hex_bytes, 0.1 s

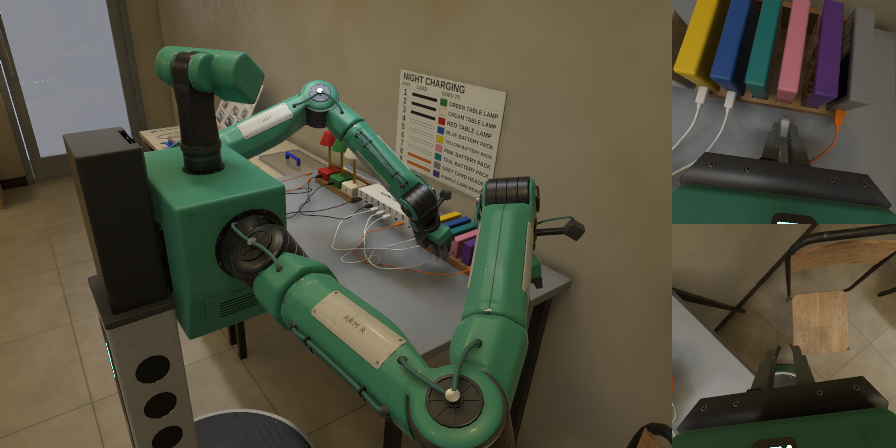R 324 507 689, 25 97 0, -2 0 -100, 25. L 293 670 1151, 42 87 27, 54 0 -84, 12. Base. Camera 723, 0 45 89, 100 -1 0

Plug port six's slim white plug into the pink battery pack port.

800800800800800800C5C8357EA831800800800F96800800800
